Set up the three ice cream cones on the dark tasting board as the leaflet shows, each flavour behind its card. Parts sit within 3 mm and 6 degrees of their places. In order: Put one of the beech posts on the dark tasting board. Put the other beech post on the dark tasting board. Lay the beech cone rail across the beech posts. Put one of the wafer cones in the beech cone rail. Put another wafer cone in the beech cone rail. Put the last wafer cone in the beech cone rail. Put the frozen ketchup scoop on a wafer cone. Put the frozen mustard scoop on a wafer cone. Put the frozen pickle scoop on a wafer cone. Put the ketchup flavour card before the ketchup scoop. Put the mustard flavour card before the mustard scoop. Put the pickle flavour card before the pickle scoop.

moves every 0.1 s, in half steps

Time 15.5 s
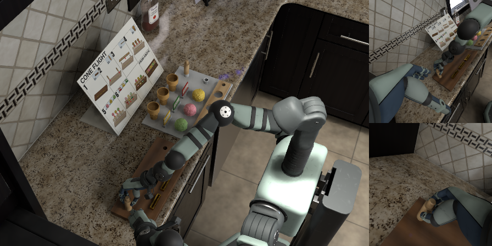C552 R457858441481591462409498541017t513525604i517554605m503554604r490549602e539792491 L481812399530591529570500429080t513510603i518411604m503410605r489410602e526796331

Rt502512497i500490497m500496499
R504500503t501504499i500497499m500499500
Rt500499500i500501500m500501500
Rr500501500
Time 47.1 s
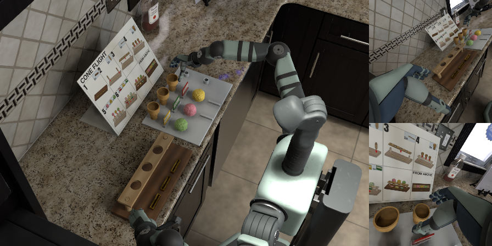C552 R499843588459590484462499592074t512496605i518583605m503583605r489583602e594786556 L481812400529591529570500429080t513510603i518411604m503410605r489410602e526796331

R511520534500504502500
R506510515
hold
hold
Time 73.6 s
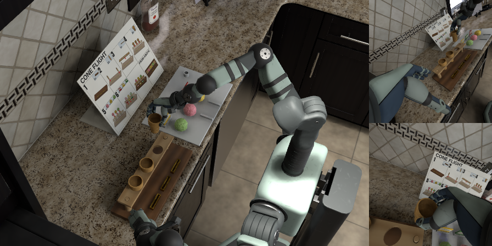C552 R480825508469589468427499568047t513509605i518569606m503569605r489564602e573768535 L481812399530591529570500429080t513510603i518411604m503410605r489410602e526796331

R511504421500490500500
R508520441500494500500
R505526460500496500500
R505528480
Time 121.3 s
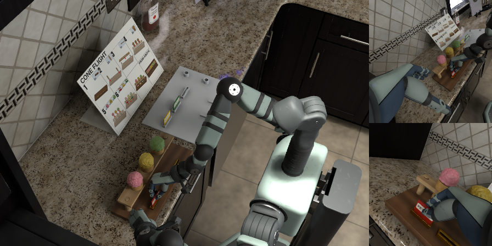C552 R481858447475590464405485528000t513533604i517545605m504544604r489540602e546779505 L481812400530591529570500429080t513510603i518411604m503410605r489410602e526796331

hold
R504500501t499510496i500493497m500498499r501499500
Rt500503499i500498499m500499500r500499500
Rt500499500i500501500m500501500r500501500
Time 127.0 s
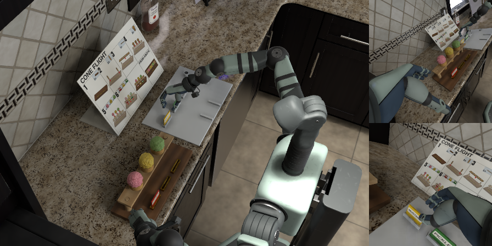C552 R492853547476590463405486528025t512520604i518558605m503558605r490558602e595794559 L481812400530591529570500429080t513510603i518411604m503410605r489410602e526796331

R497520492500500502500m500499500r500497500
R495526489t501507499i500496499m500498500r500496500
R496528487t500502500i500497500m500497500r500498500
R496528487t500502500m500499500r500498500
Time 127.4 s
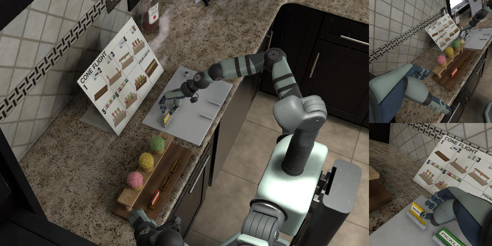C552 R490859545476590463405486528018t513524604i518554605m503555605r490555602e593796559 L481812400530591529570500429080t513510603i518411604m503410605r489410602e526796331

R496524487t500505499i500496499m500498499
R497520490t500501500i500499500m500498500
Rt500502500i500498500
R502502498t500498501i500501501m500500501
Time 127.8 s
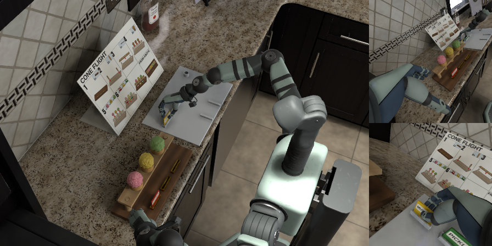C552 R489862543475590463405486528014t513527604i518552605m503554605r490554602e591798559 L481812400530591529570500429080t513510603i518411604m503410605r489410602e526796331

Rt500501500i500499500m500499500
Rt501506498i500496499m500498499r500494500
Rt500502500i500497500m500496500r500497500
Rt500502501i500496500m500495500r500495500
Ri500496500m500496500r500495500
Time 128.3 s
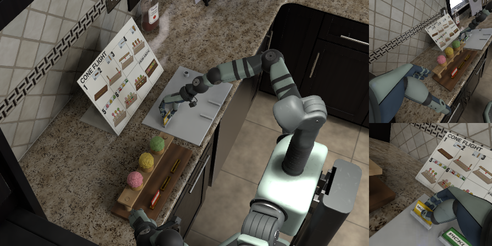C552 R489862543475590463405486528008t513529604i518549605m503550605r490550602e591798559 L481812400530591529570500429080t513510603i518411604m503410605r489410602e526796331

Rt500503500i500495500m500495500
Rt500505500i500495500m500495500r500495500
Rt500504500m500495500r500496500
Rt500503499i500498499m500500499r500495500
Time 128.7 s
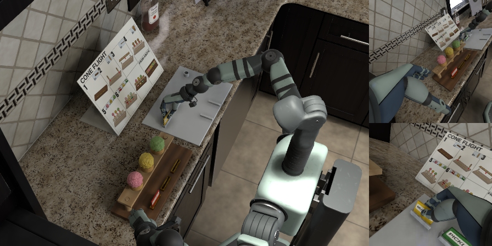C552 R489862543475590463405486528002t513531605i518545606m503544605r490544602e591798559 L481812400530591529570500429080t513510603i518411604m503410605r489410602e526796331

Rt500508497i499495498m500500499
Rt501514494i499492496m500499498
R502492500i499491496
R502480500t501513495i499490496m500497499r501497499
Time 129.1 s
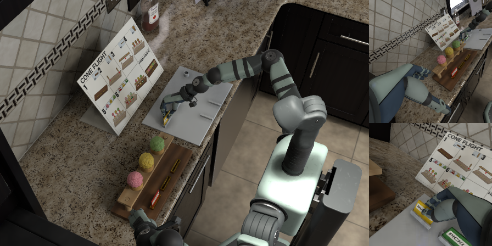C552 R489862543476590463405486528000t513533604i518545605m503544604r489541603e591797559 L481812400530591529570500429080t513510603i518411604m503410605r489410602e526796331

R503466496
R504456488
R503446478
R501428466
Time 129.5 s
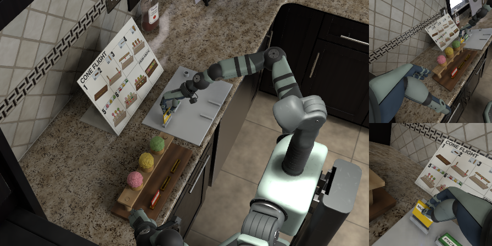C552 R489853541475590463405486528000t513533604i517545606m503543604r490540602e593793558 L481812400530591529570500429080t513510603i518411604m503410605r489410602e526796331

R500414456
R503408452498498502500e504464488
R503406446e502464486
R504408444
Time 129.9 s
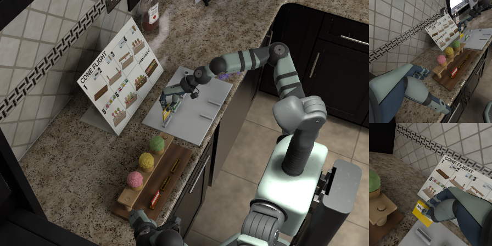C552 R490835531475589462405485528000t513533604i517545606m503543604r490540602e594785556 L481812400530591529570500429080t513510603i518411604m503410605r489410602e526797331

R501416434498500502500
R501428421
R502446409498500502500
R504464402496500501500
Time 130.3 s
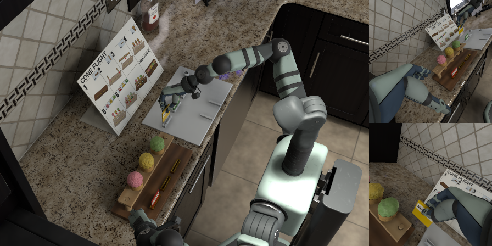C552 R490820515474588461405485528000t513533604i517545606m503543604r490540602e592776551 L481812400530591529570500429080t513510603i518411604m503410605r489410602e526796331

R504484398494500503500
R502500397494500503500
R502512397494500503500e453486473
R502520397494500503500e446490468
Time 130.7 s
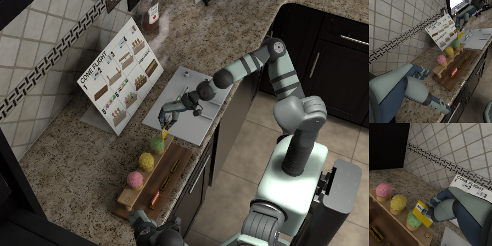C552 R490819493473586457405484529000t513533604i517545606m503543604r490540602e584771545 L481812400529591529570500429080t513510603i518411604m503410605r489410602e526796331

R504530402494500503500e444492464
R504540410495500503500t499513495e443498462
R504552426495500503500
R504566444
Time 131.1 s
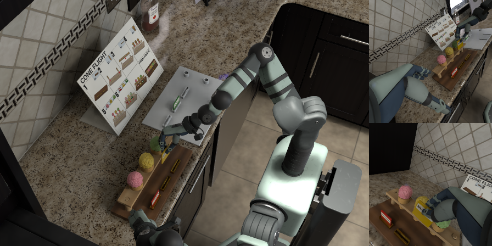C552 R490828474471584454406484529000t513533604i517545606m503543604r490540602e572770537 L481812399530591529570500429080t513510603i518411604m503410605r489410602e526796331

R503574462
R505580476
R504574488
R503556494
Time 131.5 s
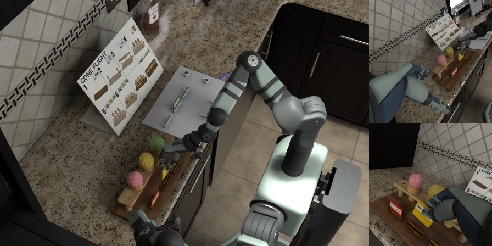C552 R490844468471584454406484530000t513533604i517545606m503543604r490540602e563777534 L481812400530591529570500429080t513510603i518411604m503410605r489410602e526796331

R503540496
R504530499
R504522501
hold
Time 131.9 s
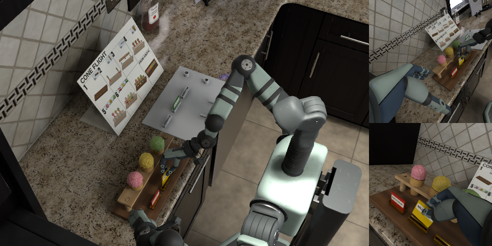C552 R491851467471584454406484530000t513533604i517545606m503543604r490540602e560781534 L481812400530591529570500429080t513510603i518411604m503410605r489410602e526796331

hold
hold
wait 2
R502500500
R502502500
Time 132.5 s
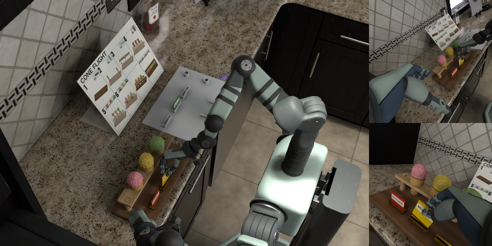C552 R490851467471584454406484530000t513533604i517545606m503543604r490540602e560781534 L481812400530591529570500429080t513510603i518411604m503410605r489410602e526796331

R500504498
R500504498
R500504498
R502504500
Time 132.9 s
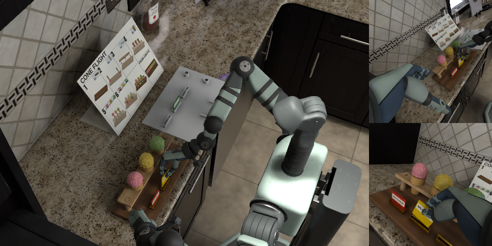C552 R490852466471584454406484530000t513533604i517545606m503543604r490540602e559782533 L481812400530591529570500429080t513510603i518411604m503410605r489410602e526796331

Rt500512496i500489496r500499499
R504504503e497512506
R504506501
R504508501
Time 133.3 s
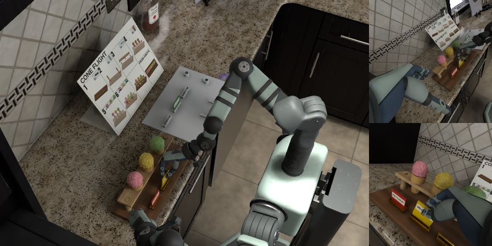C552 R490854467471584454406484530000t513532604i518544606m503543604r490541602e559784534 L481812400530591529570500429080t513510603i518411604m503410605r489410602e526796331

R504506503i500492496
R505506505502500500500
R502498500500500500500
hold
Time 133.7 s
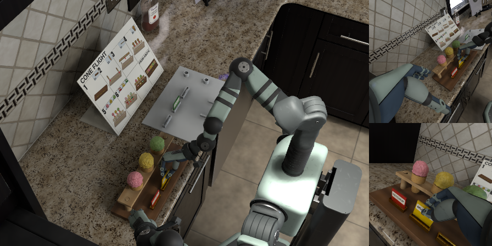C552 R490854466471584454406484530000t514532604i519545605m503543604r490541602e558784534 L481812399530591529570500429080t513510603i518411604m503410605r489410602e526796331

hold
R504498501
hold
hold
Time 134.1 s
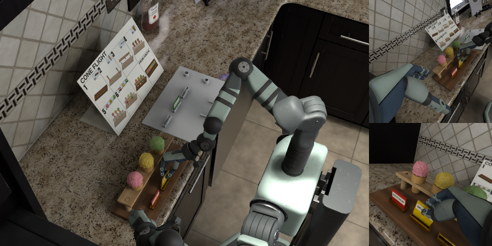C552 R490854466471584454406484530000t514532604i519545605m503543604r490541602e558784534 L481812400530591529570500429080t513510603i518411604m503410605r489410602e526796331

R502492500
R502488500
R502490500
R504494501
